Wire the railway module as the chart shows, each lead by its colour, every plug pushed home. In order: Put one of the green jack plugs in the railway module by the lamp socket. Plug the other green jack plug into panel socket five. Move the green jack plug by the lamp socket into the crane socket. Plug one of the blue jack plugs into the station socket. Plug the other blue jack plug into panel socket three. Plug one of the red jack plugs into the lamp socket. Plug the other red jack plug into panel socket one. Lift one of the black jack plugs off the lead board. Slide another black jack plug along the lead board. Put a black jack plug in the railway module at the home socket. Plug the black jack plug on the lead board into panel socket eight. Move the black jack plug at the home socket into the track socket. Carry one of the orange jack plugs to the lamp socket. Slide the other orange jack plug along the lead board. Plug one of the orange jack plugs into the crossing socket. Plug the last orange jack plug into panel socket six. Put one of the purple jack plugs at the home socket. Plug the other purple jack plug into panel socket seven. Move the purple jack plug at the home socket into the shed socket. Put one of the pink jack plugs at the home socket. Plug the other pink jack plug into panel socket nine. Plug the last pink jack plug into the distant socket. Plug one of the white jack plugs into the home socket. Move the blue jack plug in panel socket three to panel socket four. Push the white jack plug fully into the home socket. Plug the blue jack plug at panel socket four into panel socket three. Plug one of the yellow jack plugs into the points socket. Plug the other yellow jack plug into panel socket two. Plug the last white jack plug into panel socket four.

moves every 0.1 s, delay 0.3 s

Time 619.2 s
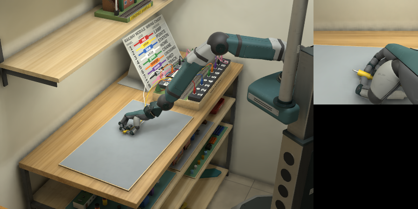C531 R467815709450568446427500568003t518533606i519557607m507544572e568711720

hold
R500498499t500503498i500497499
R500493499t500506497i501495498m500500497
R500487500t500508496i501493497
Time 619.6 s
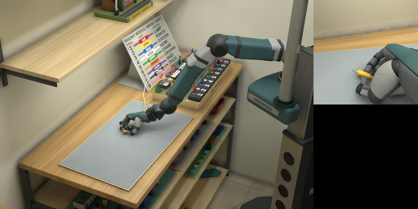C531 R467815709447565445428499569002t518533607i519557607m506544571e567712720

R500485500t501505498i501496498m500500497
R500485500t500503499i500497499m500500497
R500486500m500500497
R500489500m500501498
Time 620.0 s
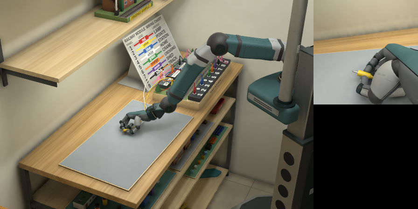C531 R467812709447565445428499569001t517535606i519556607m506544568e568708720

R500494500
hold
hold
R500498500
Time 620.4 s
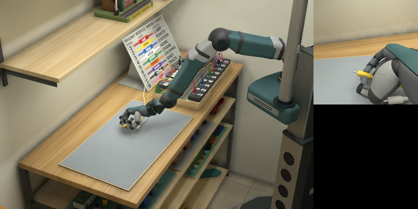C531 R467807709447565445428499569001t517534606i518557608m506544565e569705720

R502488502502499500500
R506476506507497500500
R512461512515493500500
R519450518523489501500
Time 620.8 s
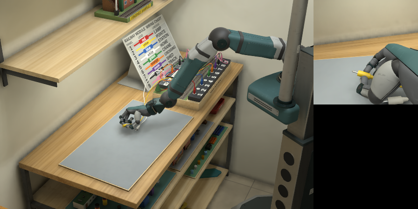C531 R467806709447565445428499569002t517534606i518557608m506545565e570703720

R523446522527487501500
R526448523528487500500t501504498i501496498m500500499
R529454524529487499500t501505498i501495498
R533459526529487499500t501506497
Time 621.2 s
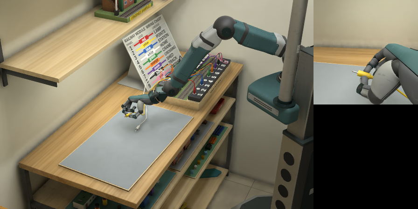C531 R473790715452576457421483558002t517534606i518557608m506545565e578684723

R538464530529488498500i501494497m500500499
R542468532529489498500t501507497
R545473533529489497500t501507497
R547478535529490496500t501508497i501493497
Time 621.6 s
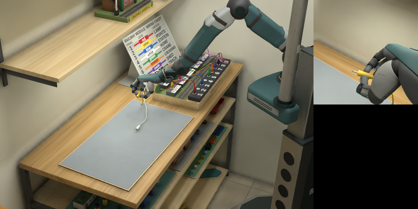C531 R486772727458589483412464532001t517535606i519556608m506545564e592666727

R548483537529490496500
R549488539529491495500
R549495540529491494500
R549500541530492493500
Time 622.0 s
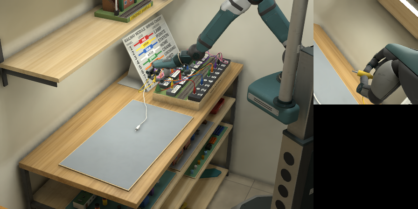C531 R505761742461591514408461502001t517535606i518556608m507545563e608654729

R549505542529493493500
R549508544528495492500
R548512544526497491500
R546515545523499491500
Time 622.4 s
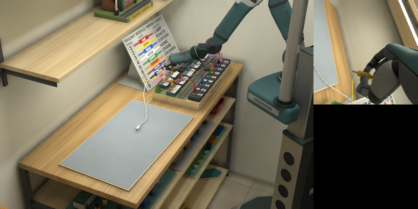C531 R525759758464581546407473476000t517535606i518556608m507545563e619649732

R543522545517503493500
R539528543511506494500
R528532533507506496500
R517532521504504498500
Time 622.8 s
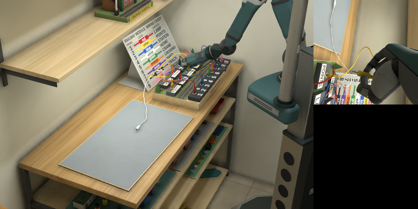C531 R544763776470565570406493467000t517535606i518556608m507545563e620649737

R508531511
R504530506t501505498i501494497
R502530503500501500500t501503499i501496498
R501528501m500500501
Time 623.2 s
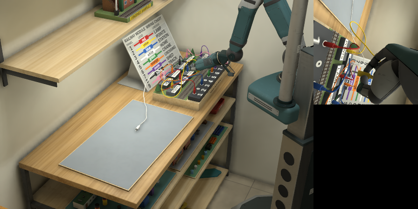C531 R554777787478560577404500473000t517535606i518556608m507545563e610657747

R501518500t500503498
hold
hold
hold
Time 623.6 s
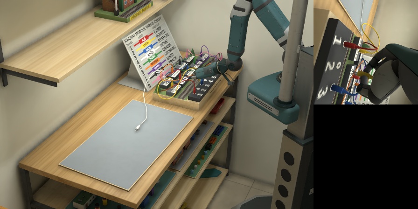C531 R555788788479560577404500473001t518534607i519557608m506545564e601665753

hold
hold
R500500500
R500501500500500501500
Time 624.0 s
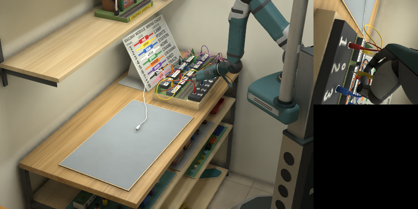C531 R555788788479560577404500473001t517534606i519556608m506545564e601666753

R499506499499502505500
R499510499497503509500
R500512499498503507500
R500509500
R500507500t501504499m500500501
